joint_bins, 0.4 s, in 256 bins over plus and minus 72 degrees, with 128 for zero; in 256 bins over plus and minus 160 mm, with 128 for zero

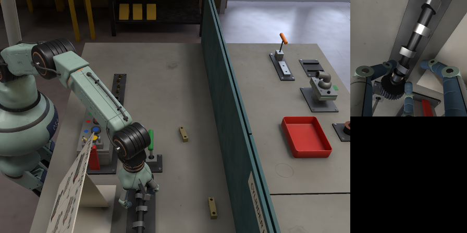R joints 47 52 54 7 71 138, 440 -479 91, 0 3 -100, -99 13 0, 56, tips 0 -36 147, 31 18 147, -31 18 146. Torso joints 285. Base. Camera 499 -1082 977, 6 73 -68, 100 -6 3

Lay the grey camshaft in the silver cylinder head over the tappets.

128 130 129 128 125 128 100 128 128 128 128 128 128 128 128 128 128 128 128 128
